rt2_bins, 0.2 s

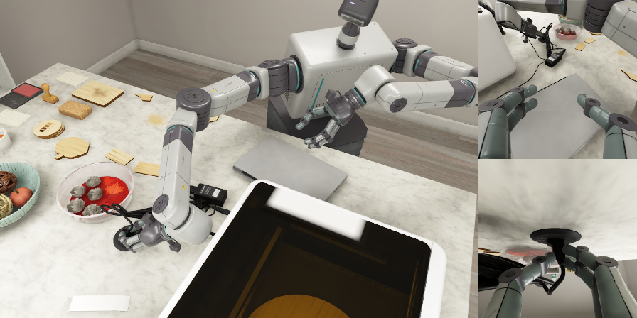R 492 -801 937, -53 -64 -55, 79 -60 -5, 10, tips 0 -11 144, 12 16 146, -12 15 146. L 403 -270 1073, -4 -81 -59, -100 5 0, 60, tips 0 39 145, 12 -38 146, -12 -38 147. Camera 1132 -696 1748, -70 21 -68, 30 95 0

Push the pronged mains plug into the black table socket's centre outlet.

0 129 128 130 128 128 128 255 128 128 128 128 128 128 128 128 128 128 128 128 128 128 128 133 128 128 128 128 128 128 128 128 128
